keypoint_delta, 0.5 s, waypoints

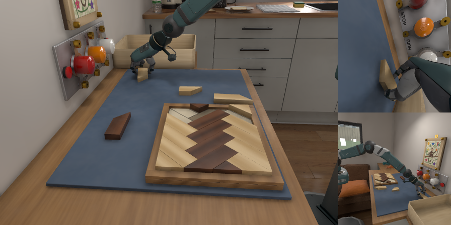R -115 350 990, -7 87 49, -100 -2 -9, 23, tips 15 19 124, 16 71 126, 6 43 74. Base. Camera 382, -1 48 88, 100 2 0

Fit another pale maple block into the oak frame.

R500496498484500499516500501t501507499i501493499m500500496 B500500500
